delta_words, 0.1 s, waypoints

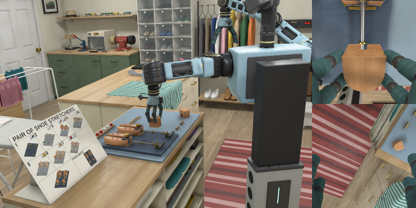R 381 238 1830, -1 100 0, -100 -1 -9, 112, tips 19 -66 131, 19 66 131, -19 66 131, -19 -66 131. L -38 600 1601, -2 100 1, 39 0 92, 48, tips 19 32 131, 19 -32 131, -19 -29 131, -19 30 131. Base. Camera 1605, -2 31 95, 100 5 0

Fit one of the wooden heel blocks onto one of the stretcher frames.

R left 1 away 2 tipright 1i500500500m500500500r500500500 L right 9 down 19 near 8 tipright 1 close 15t500487498i500521495m500519495r500481495 B500500500
